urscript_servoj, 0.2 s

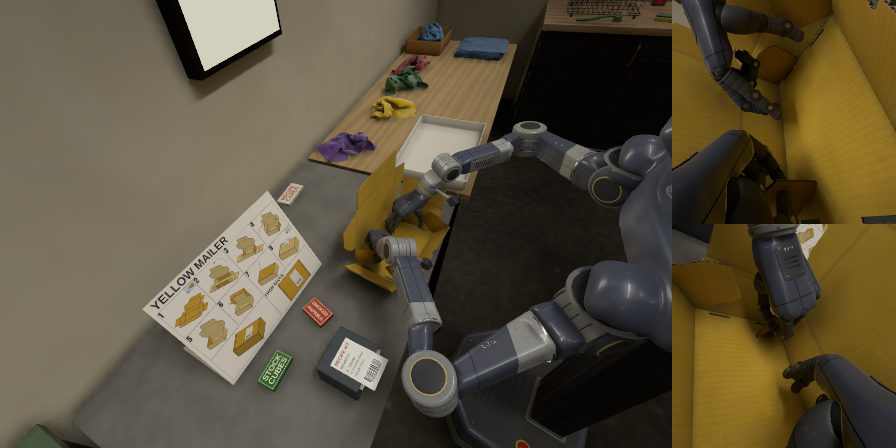R joints 31 81 -90 87 79 -50 3, 539 -17 48, 3 3 -100, 60 80 4, 95, tips 19 -9 123, 24 106 124, 4 96 127, -10 40 66, -21 39 60. L joints 48 76 -93 95 63 -44 -22, 571 132 36, 43 17 -89, -41 91 -3, 0, tips 18 -37 105, 19 -51 108, 6 -46 61, -10 -43 56, -22 -42 50. Torso joints 476. Base. Camera 250 651 834, 46 -52 -72, -80 -59 -8
servoj([0.5458, 1.4170, -1.5766, 1.5130, 1.3795, -0.8672, 0.0558]) # right
rq_move(4) # right
set_thumb([0.019, -0.009, 0.123]) # right
set_index([0.024, 0.106, 0.124]) # right
set_middle([0.004, 0.096, 0.127]) # right
set_ring([-0.010, 0.040, 0.066]) # right
set_little([-0.021, 0.039, 0.060]) # right
servoj([0.8428, 1.3287, -1.6170, 1.6588, 1.1077, -0.7665, -0.3822]) # left
rq_move(255) # left
set_thumb([0.018, -0.037, 0.105]) # left
set_index([0.019, -0.051, 0.108]) # left
set_middle([0.006, -0.046, 0.061]) # left
set_ring([-0.010, -0.043, 0.056]) # left
set_little([-0.022, -0.042, 0.050]) # left
set_torso([0.476])
set_base([0.000, 0.000, 0.0000])

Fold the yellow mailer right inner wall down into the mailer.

servoj([0.5673, 1.4858, -1.5309, 1.6382, 1.2470, -0.8902, 0.3527]) # right
rq_move(0) # right
set_thumb([0.015, -0.012, 0.123]) # right
set_middle([0.005, 0.105, 0.125]) # right
servoj([0.8396, 1.3136, -1.6322, 1.6286, 1.1193, -0.7528, -0.4106]) # left
set_thumb([0.021, -0.057, 0.094]) # left
set_index([0.024, -0.033, 0.094]) # left
set_middle([0.006, -0.045, 0.062]) # left
set_torso([0.475])
set_base([0.000, 0.000, 0.0003])
